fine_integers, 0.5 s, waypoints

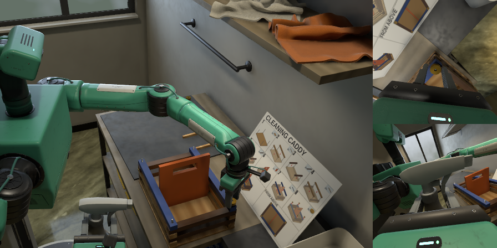R 310 -321 313, -12 99 -1, 98 12 -17, 51. L 693 -105 130, 0 0 -100, -65 -76 0, 37. Base. Camera 462 -945 1018, 7 82 -57, 100 -7 3
31049,-32113,31268,-12089,-11513,-9928,5092,69261,-10450,13029,-29431,10898,38,3716,0,0,0

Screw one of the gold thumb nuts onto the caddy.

31039,-32084,31339,-12117,-11504,-9899,4608,69196,-10504,13115,-30994,-4530,89,3716,-2,-9,-3
